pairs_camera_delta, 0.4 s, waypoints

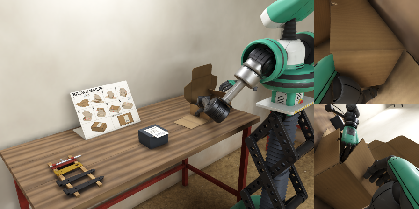R 474 -71 1945, -66 70 27, -62 -31 -72, 61, tips 15 6 125, 20 82 125, 4 81 125, -12 81 122, -27 85 109. L 264 58 1829, -46 53 71, -68 30 -67, 0, tips 18 -34 125, 24 -46 124, 5 -49 123, -12 -51 120, -27 -48 109. Base. Camera 1559, -3 -94 -34

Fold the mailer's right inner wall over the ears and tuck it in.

R: position x=-15 y=+19 z=-6 rotation rx=-0.1 ry=+0.1 rz=-0.2 grip=-41 thumb thumb_x=+2 thumb_y=+35 thumb_z=-5 index index_x=+0 index_y=-19 index_z=-2 middle middle_x=+0 middle_y=-10 middle_z=-2 ring ring_x=+0 ring_y=-1 ring_z=+0 little little_x=+0 little_y=-3 little_z=+0 | L: position x=-5 y=+19 z=+3 rotation rx=-0.5 ry=-0.3 rz=+1.0 thumb thumb_x=-1 thumb_y=-24 thumb_z=-10 index index_x=-4 index_y=+9 index_z=-4 middle middle_x=+0 middle_y=+1 middle_z=+0 ring ring_x=+0 ring_y=+0 ring_z=+0 little little_x=+0 little_y=+0 little_z=+0 | base forward=+0 left=+0 turn_left=+0.0
